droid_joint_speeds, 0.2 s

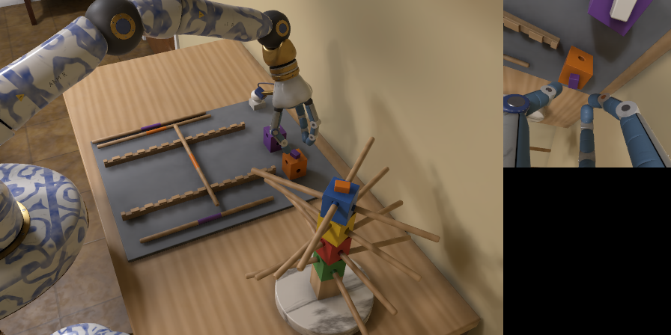R joints -24 67 -24 48 -4 63 16, 715 56 100, 17 -40 -90, 98 3 17, 28, tips 0 -46 148, 9 5 147, -8 5 147. Torso joints 573. Base. Camera 284 -680 807, 28 67 -68, 92 -38 0

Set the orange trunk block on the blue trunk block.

[0.00, 0.04, 0.00, -0.01, 0.00, -0.03, 0.02, 0.77, 0.000, -0.027, -0.001, 0.000, 0.000, 0.000, 0.000, 0.000, 0.000, 0.000, 0.000, 0.000, 0.00]
